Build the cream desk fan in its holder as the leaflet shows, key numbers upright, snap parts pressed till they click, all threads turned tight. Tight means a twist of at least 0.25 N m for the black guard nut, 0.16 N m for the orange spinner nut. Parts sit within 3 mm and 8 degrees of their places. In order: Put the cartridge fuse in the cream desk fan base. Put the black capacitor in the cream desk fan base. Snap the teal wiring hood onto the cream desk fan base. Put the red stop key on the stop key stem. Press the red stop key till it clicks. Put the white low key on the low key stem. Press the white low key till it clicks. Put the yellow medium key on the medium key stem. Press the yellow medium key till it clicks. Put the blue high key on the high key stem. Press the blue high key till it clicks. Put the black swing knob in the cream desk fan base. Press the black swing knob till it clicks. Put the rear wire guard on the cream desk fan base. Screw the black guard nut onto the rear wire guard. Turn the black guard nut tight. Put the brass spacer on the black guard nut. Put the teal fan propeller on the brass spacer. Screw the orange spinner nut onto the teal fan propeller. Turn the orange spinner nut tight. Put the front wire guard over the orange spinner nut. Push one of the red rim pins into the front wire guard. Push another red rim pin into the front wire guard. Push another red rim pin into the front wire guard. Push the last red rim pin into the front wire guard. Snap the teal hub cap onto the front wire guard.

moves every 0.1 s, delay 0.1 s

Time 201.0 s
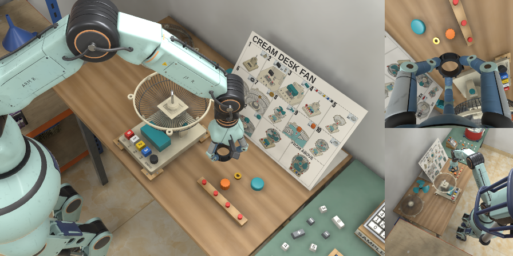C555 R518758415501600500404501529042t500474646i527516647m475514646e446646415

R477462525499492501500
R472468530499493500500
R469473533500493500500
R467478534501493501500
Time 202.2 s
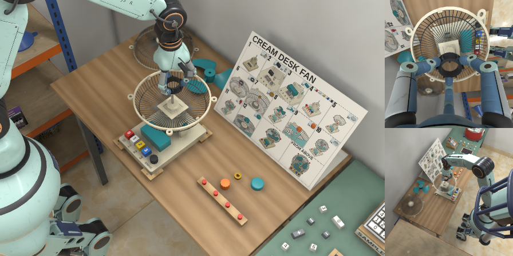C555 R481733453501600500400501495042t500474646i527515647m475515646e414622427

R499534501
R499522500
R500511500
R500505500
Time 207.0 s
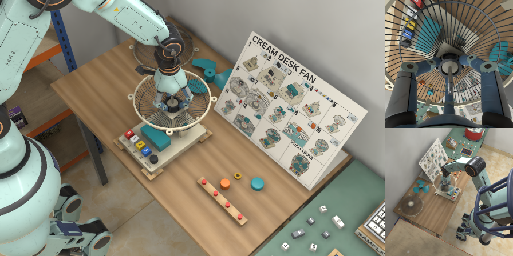C555 R480755454500600500586500551042t500473646i527515647m475515646e424629432

R500500501500557500500t501517493i469486483
R500500501501557500500
R500500501501558500500
R501500501501559501500t501517493i468485481
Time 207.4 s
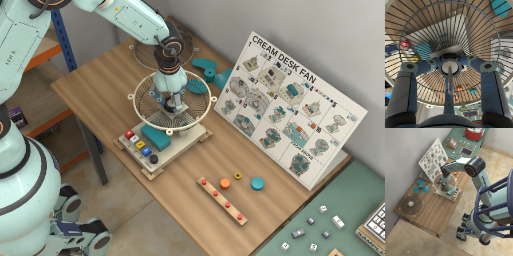C555 R480755454501600500598499479042t500473646i527515647m475515646e424629432

R501500501501557501500
R501500501501559500500
R501500500501559500500
R501500500501558500500
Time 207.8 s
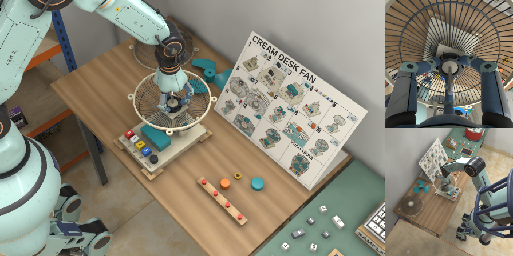C555 R480755455500600500545500411042t500473646i527515647m475515646e424630432

R501501500501557500500
R501501500501558500500
R501501500501558500500t501517493i469486483
R501501499501554500500
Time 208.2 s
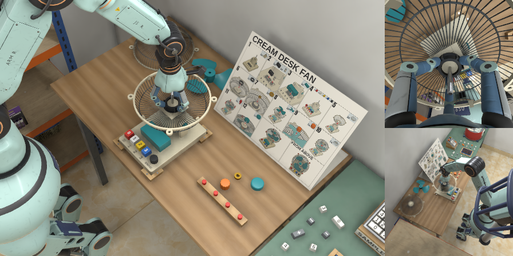C555 R481755455500600500460500408042t500473646i527515646m475515646e425630432

R500500499501533500500
R500500500500512500500t501517493i468485482m525488489
hold
hold
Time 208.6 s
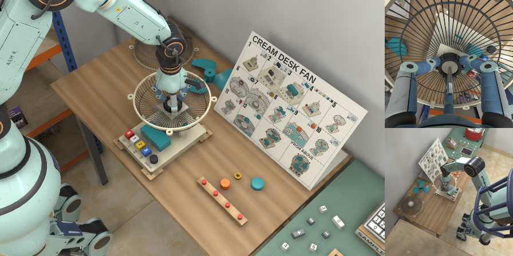C555 R481755455500600500420500440042t500473646i527515646m475515646e425630432

R500500500501498500500t501513495i476489488m519491492
R500500500501496500500t500505498i491496497m507497498
R500500500500495500500t500499500i501500500m499501500
R500500500500495500500t500497500i503501500m498502500
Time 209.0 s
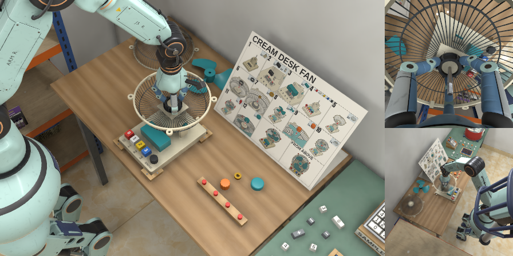C555 R481755455500600500422500438043t500473646i527516646m474514646e425630432

R500501500500495500500t500495500i505502500m497503500
R500500500500492499500t500487500i511505500m491506500
R499500500500474499500t500489500i507504500
R499500500500455500500i503502500m495503500
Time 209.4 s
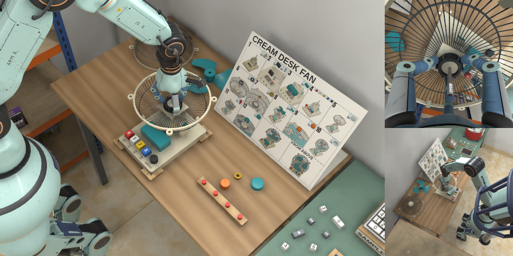C555 R481756455500600500428500431055t500466646i532518647m470518646e425630432

R499500500500446500500
R499500500500443500500
R499500500500443500500
R499500500500444500500
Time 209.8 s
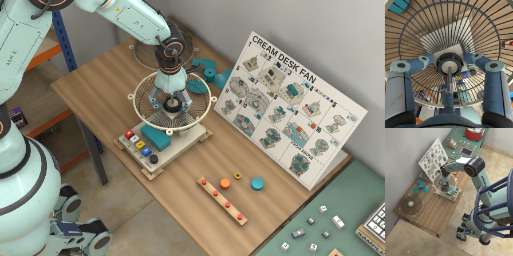C555 R480756455500600500495500400066t500459646i536521647m465521646e424630432

R499500499500444500500
R500500499500444500500
R500500499500444500500
R500500499500443500500
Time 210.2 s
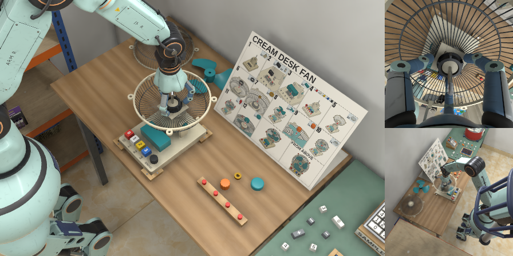C555 R480756455500600500572500430066t500459646i536521647m465521646e424630432

R500500499500444499500
R500500499500444499500
R500500499499444500500
R501500499499444500500
